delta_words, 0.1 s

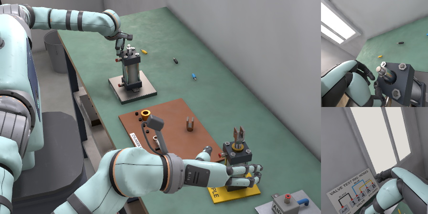R 112 575 566, 56 39 73, 80 -4 -59, 81, tips 13 -10 103, 18 89 104, 3 90 105. L -175 903 1476, 0 100 0, -15 0 -99, 12, tips 15 -22 90, 14 -57 91, 6 -37 62. Base. Camera 1066, -2 62 78, 100 3 0

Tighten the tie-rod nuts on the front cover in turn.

L down 1 tipaway 0 close 1t500499500i500501500m500500500
